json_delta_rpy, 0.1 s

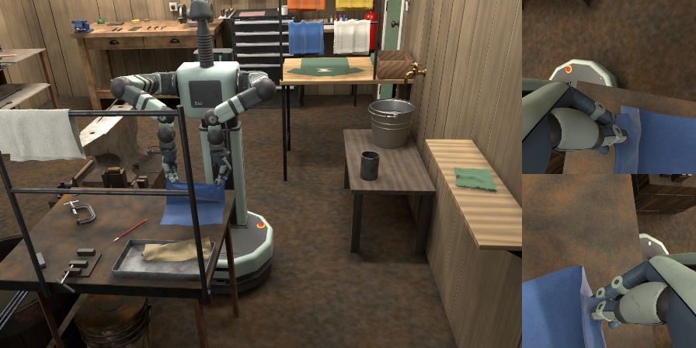R 469 -95 839, 46 30 -83, -70 -45 -55, 0, tips 12 35 106, 21 41 105, 2 40 106, -11 38 102. L 459 101 827, 47 -29 -83, 71 -44 55, 0, tips 14 -36 105, 19 -44 106, 4 -40 106, -11 -38 102. Base. Camera 2023 473 1724, -87 -11 -47, -10 99 -4

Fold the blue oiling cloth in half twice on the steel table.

{"right": {"position": {"x": 8.1, "y": -0.3, "z": -4.5}, "rotation": {"roll": -0.3, "pitch": 0.4, "yaw": 0.0}}, "left": {"position": {"x": 7.7, "y": -1.1, "z": -4.2}, "rotation": {"roll": 0.3, "pitch": 0.7, "yaw": 0.0}}}
